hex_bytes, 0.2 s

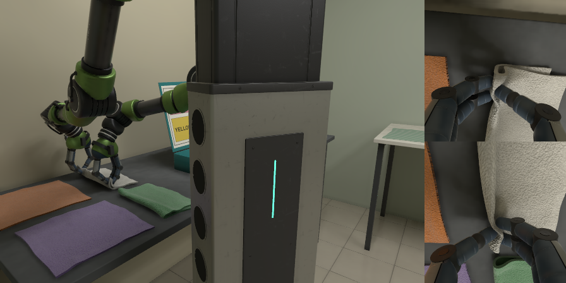R -365 364 943, 1 100 1, 63 -2 77, 0, tips 0 -6 141, 12 9 144, -12 9 144. L -513 365 1064, -1 100 -1, 63 2 78, 0, tips 0 7 142, 12 -10 144, -12 -10 145. Base. Camera 399, 0 23 97, 100 0 0

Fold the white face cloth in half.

8027F67F3800800800FFF8007D18208008288178008348177FF7F5804800800800FFF8008318248007DB8168007CD819800800800
